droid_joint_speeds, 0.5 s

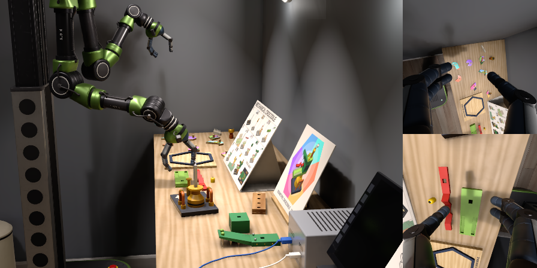R joints 18 -10 92 28 -42 137, 465 -307 84, 12 -3 -99, -98 -17 -11, 73, tips 0 -46 146, 12 45 146, -12 44 146. L joints 45 1 141 37 -92 133, 422 458 445, 33 23 -91, 93 -26 27, 63, tips 0 41 145, 12 -40 146, -12 -40 146. Torso joints 817. Base. Camera 382 -2247 650, 8 97 -23, 100 -9 -1

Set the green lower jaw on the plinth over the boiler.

[-0.10, 0.08, -0.13, -0.25, 0.00, 0.40, 0.42, 0.000, 0.000, 0.000, 0.000, 0.000, 0.000, 0.000, 0.000, 0.000, 0.00, 0.00, 0.00, 0.00, 0.00, 0.00, 0.49, 0.000, 0.000, 0.000, 0.000, 0.000, 0.000, 0.000, 0.000, 0.000, 0.000, 0.000, 0.000, 0.000]
